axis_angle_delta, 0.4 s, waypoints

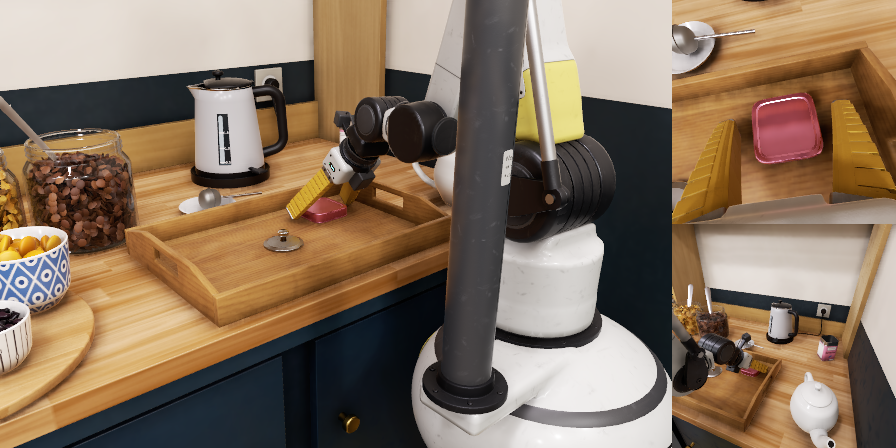R 517 -30 23, 66 0 -75, 0 -100 0, 102. Camera -359 641 421, 72 -59 -37, -63 -77 -1

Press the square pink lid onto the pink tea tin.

position: 0.0 0.0 0.0; rotation: -0.17 0.99 0.02 0.3; gripper: 6.2
